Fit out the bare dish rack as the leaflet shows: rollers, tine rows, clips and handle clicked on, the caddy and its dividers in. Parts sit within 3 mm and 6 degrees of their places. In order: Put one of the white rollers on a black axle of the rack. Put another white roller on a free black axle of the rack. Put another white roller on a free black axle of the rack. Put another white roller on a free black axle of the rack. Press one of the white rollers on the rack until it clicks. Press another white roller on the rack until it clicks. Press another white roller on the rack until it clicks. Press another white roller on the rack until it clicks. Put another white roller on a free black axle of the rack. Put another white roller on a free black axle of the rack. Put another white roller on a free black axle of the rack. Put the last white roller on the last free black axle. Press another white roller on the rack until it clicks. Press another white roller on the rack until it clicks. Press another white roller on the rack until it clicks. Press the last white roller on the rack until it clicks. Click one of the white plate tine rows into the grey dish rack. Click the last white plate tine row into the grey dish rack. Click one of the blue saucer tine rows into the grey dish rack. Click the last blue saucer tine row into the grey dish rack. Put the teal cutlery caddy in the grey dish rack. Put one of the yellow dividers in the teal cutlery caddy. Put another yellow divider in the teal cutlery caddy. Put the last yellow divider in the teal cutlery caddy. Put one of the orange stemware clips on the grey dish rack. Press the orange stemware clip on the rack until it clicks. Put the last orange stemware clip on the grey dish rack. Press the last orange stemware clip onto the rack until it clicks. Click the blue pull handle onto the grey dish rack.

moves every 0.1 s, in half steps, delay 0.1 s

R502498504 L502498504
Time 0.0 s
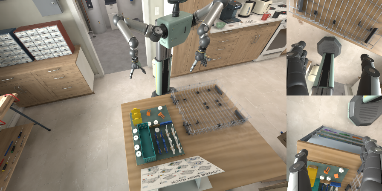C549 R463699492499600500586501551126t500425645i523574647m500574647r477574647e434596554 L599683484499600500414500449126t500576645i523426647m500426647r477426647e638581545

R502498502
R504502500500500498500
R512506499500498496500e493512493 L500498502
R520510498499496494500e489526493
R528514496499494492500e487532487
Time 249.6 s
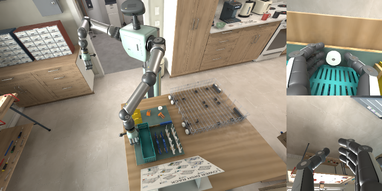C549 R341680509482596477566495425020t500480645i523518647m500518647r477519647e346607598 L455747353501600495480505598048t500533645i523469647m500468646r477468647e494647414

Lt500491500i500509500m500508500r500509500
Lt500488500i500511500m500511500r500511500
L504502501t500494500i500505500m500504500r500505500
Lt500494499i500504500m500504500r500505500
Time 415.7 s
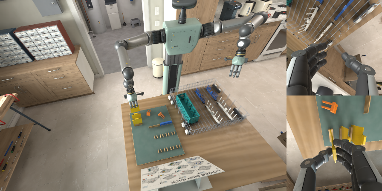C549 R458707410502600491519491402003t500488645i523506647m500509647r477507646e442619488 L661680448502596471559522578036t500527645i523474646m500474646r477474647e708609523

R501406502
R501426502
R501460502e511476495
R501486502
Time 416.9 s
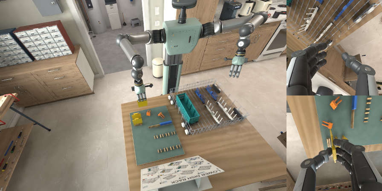C549 R483691408504600491519490402003t500488645i523506647m500509647r477507646e450607481 L661680448502596471559522578036t500527645i523474646m500474646r477474647e708609523

R622496492501498496500e554492454
R620496492e558494453
R622494492499500496500e562494454
R620496492498500494500e566496455
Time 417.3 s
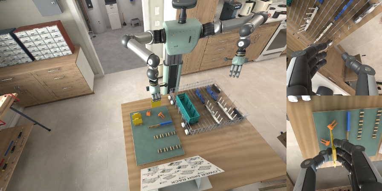C549 R510691406506599491519490402003t500488645i523506647m500509647r477507646e463605472 L661680448502596471559522578036t500527645i523474646m500474646r477474647e708609523

R620496492500498494500e571498458
R622494492e580500458
R620494490499500496500e583502461
R622496492e588502464
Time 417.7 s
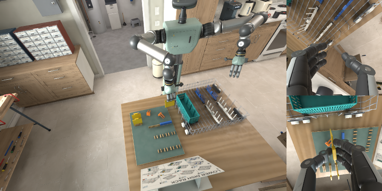C549 R537690403509599491519490402003t500488645i523506647m500509647r477507646e479605463 L661680448502596471559522578036t500527645i523474646m500474646r477474647e708609523

R618496493499498496500e591504469
R618496491498498494500e595504474
R616500491
R604504492499500496500
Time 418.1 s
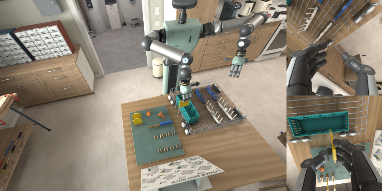C549 R563690401512599491520489403003t500488645i523506647m500509647r477507646e500605457 L661680448502596471559522578036t500527645i523474646m500474646r477474647e708609523

R570526498
R527544501
R500532500
R494510502
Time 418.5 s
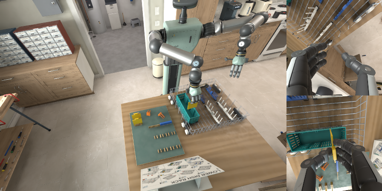C549 R573697400513599492520489403003t500488645i523506647m500509647r477507646e508611455 L661680448502596471559522578036t500527645i523474646m500474646r477474647e708609523

hold
R499498504
R499500502
R498510501498498499500
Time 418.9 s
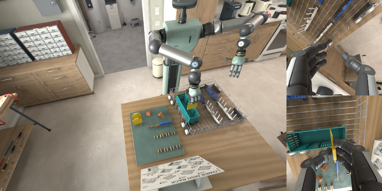C549 R573697400513599491520489403003t500488645i523506647m500509647r477507646e508611455 L661680448502596471559522578036t500527645i523474646m500474646r477474647e708609523

R498520501
R494522502498500499500
R492516500498500501500
R496508501497500505500
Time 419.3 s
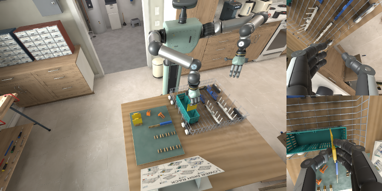C549 R573701400514599490521487403003t500488645i523506647m500509647r477507646e506613454 L661680448502596471559522578036t500527645i523474646m500474646r477474647e708609523

R503504503497500511500
R510502506496500516500m500491496r500496498
R514502505496500516500
R507502504
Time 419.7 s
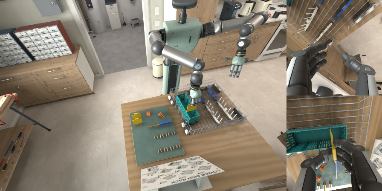C549 R574702400505599488522487403003t500488645i523506647m500509647r477507646e512613454 L661680448502596471559522578036t500527645i523474646m500474646r477474647e708609523

hold
hold
hold
hold
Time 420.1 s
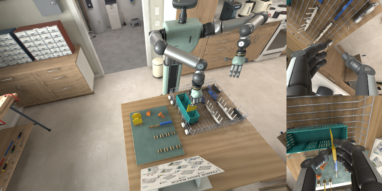C549 R575703400503599487522487403003t500488645i523506647m500509647r477507646e516613454 L661680448502596471559522578036t500527645i523474646m500474646r477474647e708609523

hold
R499498504501502502500
R497498505500504500500
R497504503
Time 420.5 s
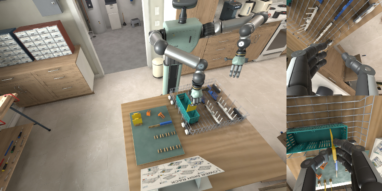C549 R575703401502599487521487403003t500488645i523506647m500509647r477507646e516613454 L661680448502596471559522578036t500527645i523474646m500474646r477474647e708609523

R495510504
hold
hold
R499498502
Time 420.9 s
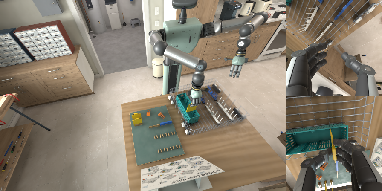C549 R575704401503599487520487403003t500488645i523506647m500509647r477507646e516614454 L661680448502596471559522578036t500527645i523474646m500474646r477474647e708609523

Re511496501
hold
hold
hold
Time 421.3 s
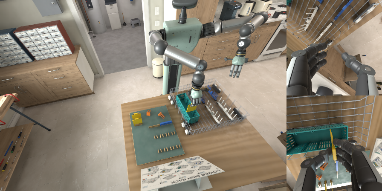C549 R575704401503599487520487403003t500488645i523506647m500509647r477507646e516613454 L661680448502596471559522578036t500527645i523474646m500474646r477474647e708609523

hold
R495498504
R495498504
R495498504
hold
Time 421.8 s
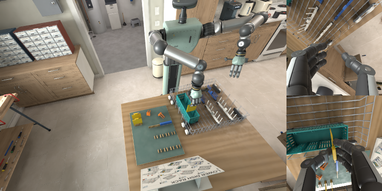C549 R574704401503599487520487403003t500488645i523506647m500509647r477507646e516613454 L661680448502596471559522578036t500527645i523474646m500474646r477474647e708609523

hold
R499514502
R498534501
R498552501
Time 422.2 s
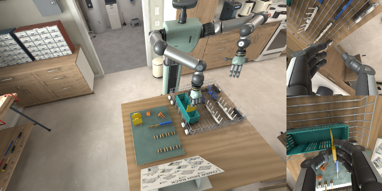C549 R574708401503599487520487403003t500488645i523506647m500509647r477507646e516615454 L661680448502596471559522578036t500527645i523474646m500474646r477474647e708609523

R498560501
R498564501
R498558501
R498548501
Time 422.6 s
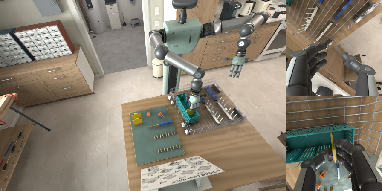C549 R575722400503599488520487403003t500488645i523506647m500509647r477507646e517624453 L661680448502596471559522578036t500527645i523474646m500474646r477474647e708609523

R496530501498500501500e516518500
R497514503
hold
hold
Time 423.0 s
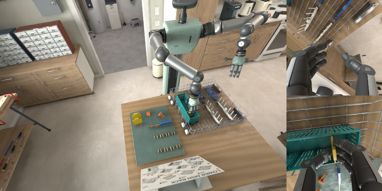C549 R575726400502599487520487403003t500488645i523506647m500509647r477507646e518626452 L661680448502596471559522578036t500527645i523474646m500474646r477474647e708609523

hold
Rt500506498i500497499m500495498r500498499
Rt500501500i500499500m500499500r500499500
Rt500499500i500501500m500501500r500501500
hold
Rt500499500i500501500m500501500r500501500
Ri500502500m500501500r500502500
Rt500495500i500505500m500505500r500505500
R499496502t500491499i500510499m500508499r500508500
R499476502t500493499r500507500
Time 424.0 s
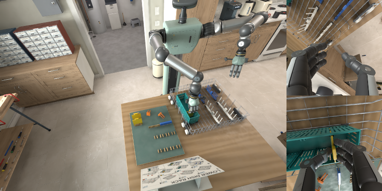C549 R574726400502599487520487403011t500484646i523510647m500513647r477512646e518625452 L661680448502596471559522578036t500527645i523474646m500474646r477474647e708609523

R499454502t500497500m500504500r500505500
R497440503
R497438503t500501500
R497460503
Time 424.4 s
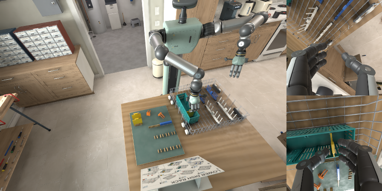C549 R575716400502599487520486403021t500479645i523517646m500518647r477517646e516619453 L661680448502596471559522578036t500527645i523474646m500474646r477474647e708609523

hold
hold
hold
hold
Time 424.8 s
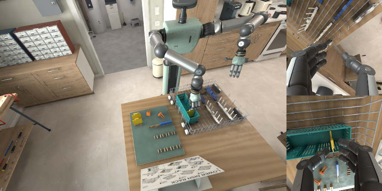C549 R575713400502599487520487403021t500480645i523518646m500518647r477518647e517618453 L661680448502596471559522578036t500527645i523474646m500474646r477474647e708609523

hold
R466498503t500499500i500501501m500501500r500501500
R430500502e448490500
R399500501502500499500i500501500r500501500
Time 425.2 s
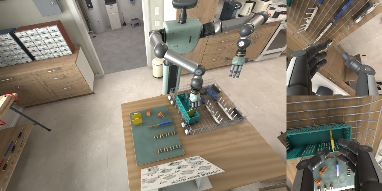C549 R570713400502599487520487403021t500480645i523518647m500519647r477518647e510617453 L661680448502596471559522578036t500527645i523474646m500474646r477474647e708609523

R378500502
R369502500502502499500
R369502500502502499500e412496518
R372502502e416490525
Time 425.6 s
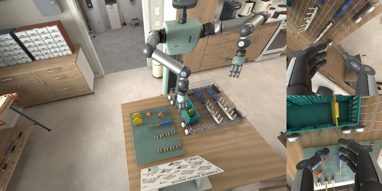C549 R548714400502599488520487403022t500479645i523519646m500519647r477519647e494616455 L661680448502596471559522578036t500527645i523474646m500474646r477474647e708609523

R370502502502500501500
R370502502
R371502500502500499500
R369502500e435502534
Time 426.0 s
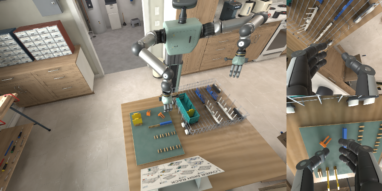C549 R517714399502599489520489403022t500479645i523519646m500519647r477519647e471616464 L661680448502596471559522578036t500527645i523474646m500474646r477474647e708609523

R369502500502502499500
R373500499e446518531
R371502500
R372502502
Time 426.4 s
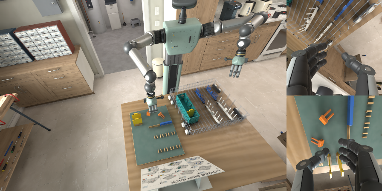C549 R488715399502599490519490402022t500479645i523519646m500519647r477519647e457618471 L661680448502596471559522578036t500527645i523474646m500474646r477474647e708609523

R378502502502500501500
R394500500
R421500501
R457500501
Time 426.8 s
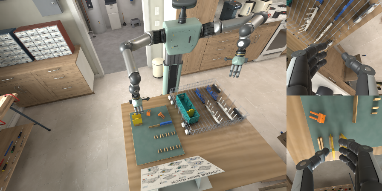C549 R464716398502600492519491402022t500479645i523519646m500519647r477519647e452620475 L661680448502596471559522578036t500527645i523474646m500474646r477474647e708609523

hold
hold
hold
hold
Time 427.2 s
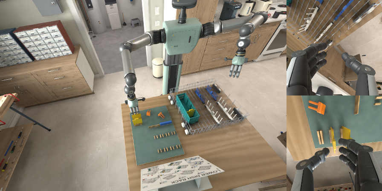C549 R460716398502600492519491402022t500479645i523519646m500519647r477519647e452620476 L661680448502596471559522578036t500527645i523474646m500474646r477474647e708609523

hold
hold
R503498503
R505498503
hold
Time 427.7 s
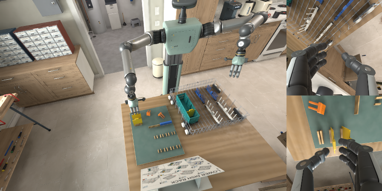C549 R461716398502600492519491402022t500479645i523519646m500519647r477519647e452620476 L661680448502596471559522578036t500527645i523474646m500474646r477474647e708609523

R501498502
hold
R499510502
R496534501500502500500
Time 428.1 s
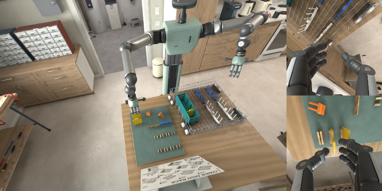C549 R461717398502600491519491402022t500479645i523519646m500519647r477519647e452621475 L661680448502596471559522578036t500527645i523474646m500474646r477474647e708609523

R496550501500504500500
R498548501
R499534502
R501514502
